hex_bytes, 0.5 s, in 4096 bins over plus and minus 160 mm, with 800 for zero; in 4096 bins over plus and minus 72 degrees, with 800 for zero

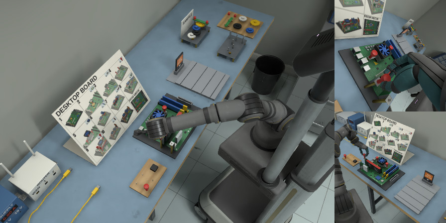R -28 1034 680, -1 100 0, 22 0 98, 16, tips 11 24 105, 20 52 106, 5 53 105. Base. Camera 1157, 0 79 61, 100 0 0

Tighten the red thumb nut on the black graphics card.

80080380D7FC7FF1F7ADB8057AA808803859803800834801800800800
